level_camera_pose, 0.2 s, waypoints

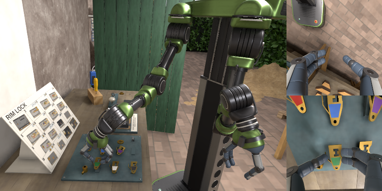R -169 591 671, -3 100 0, 100 3 3, 29, tips 0 -23 129, 12 23 130, -12 23 130. L 339 434 491, 0 100 0, 53 0 -85, 43, tips 0 31 145, 12 -29 146, -12 -30 146. Base. Camera 616, 2 37 93, 100 -6 0
R458648418497600500600503503029t500500500i500500500m500500500 L585609373500600500553500415043t500500500i500500500m500500500 B500500500

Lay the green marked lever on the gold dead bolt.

R458644420497600500600503503014t500505498i500496499m500496499 Lm500501500
